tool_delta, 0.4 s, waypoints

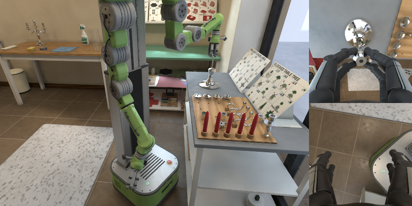R -142 876 710, -38 92 -13, -14 8 99, 126, tips 18 -74 147, 18 74 147, -18 74 147, -18 -74 147. L 455 394 1469, -2 100 -5, -8 -5 -100, 13, tips 19 15 146, 18 -14 145, -18 -16 146, -18 15 145. Base. Camera 1379, 0 49 87, 100 1 0

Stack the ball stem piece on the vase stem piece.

R500500500500500500500t500500500i500500500m500500500r500500500 L513499514495497500487t498486494i502518493m502520491r502482492 B500500500
